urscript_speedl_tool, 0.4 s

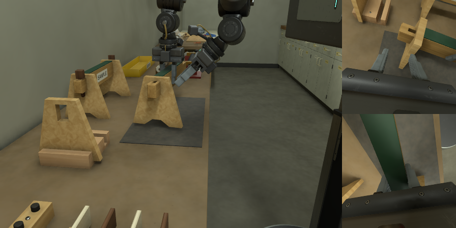R -11 255 1038, 0 100 0, 96 0 -28, 30. L 28 210 856, -70 70 9, 14 2 99, 49. Camera 395, 0 35 94, 100 0 0

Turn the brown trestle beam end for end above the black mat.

speedl(in_tool([0.016, -0.004, 0.001, 0.00, -0.01, 1.33]), a=5) # right
rq_move(255) # right
speedl(in_tool([0.089, -0.191, 0.072, -0.01, 0.01, -0.01]), a=5) # left
rq_move(142) # left
